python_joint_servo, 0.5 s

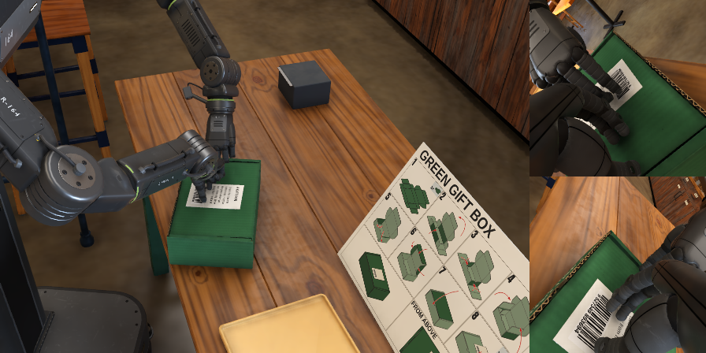R joints 46 27 -85 84 75 -39 -44, 431 3 871, 8 1 -100, -1 100 1, 25, tips 12 20 105, 20 58 106, 5 58 105, -8 34 56, -18 33 50. L joints 52 39 -91 84 94 -35 -61, 445 96 871, 6 0 -100, -1 100 0, 24, tips 12 -21 104, 19 -57 105, 5 -58 105, -9 -34 55, -18 -32 50. Torso joints 891. Base. Camera 604 -988 1759, -4 76 -64, 100 7 3
right.servo_j([0.807, 0.465, -1.477, 1.458, 1.302, -0.680, -0.772])
right.gripper.move(0.025)
right.move_thumb(0.012, 0.020, 0.105)
right.move_index(0.020, 0.058, 0.106)
right.move_middle(0.005, 0.058, 0.105)
right.move_ring(-0.008, 0.034, 0.056)
right.move_little(-0.018, 0.033, 0.050)
left.servo_j([0.902, 0.678, -1.591, 1.471, 1.643, -0.609, -1.060])
left.gripper.move(0.024)
left.move_thumb(0.012, -0.021, 0.104)
left.move_index(0.019, -0.057, 0.105)
left.move_middle(0.005, -0.058, 0.105)
left.move_ring(-0.009, -0.034, 0.055)
left.move_little(-0.018, -0.032, 0.050)
torso.move(0.891)
base.move(0.000, 0.000, 0.000)

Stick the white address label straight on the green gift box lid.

right.servo_j([0.783, 0.492, -1.494, 1.528, 1.223, -0.674, -0.696])
right.move_thumb(0.014, 0.021, 0.105)
right.move_index(0.021, 0.059, 0.105)
right.move_middle(0.005, 0.059, 0.105)
left.servo_j([0.896, 0.670, -1.590, 1.454, 1.646, -0.606, -1.073])
left.gripper.move(0.026)
left.move_thumb(0.011, -0.021, 0.104)
left.move_index(0.020, -0.060, 0.106)
left.move_middle(0.005, -0.059, 0.106)
left.move_ring(-0.009, -0.034, 0.056)
base.move(0.000, 0.000, -0.001)
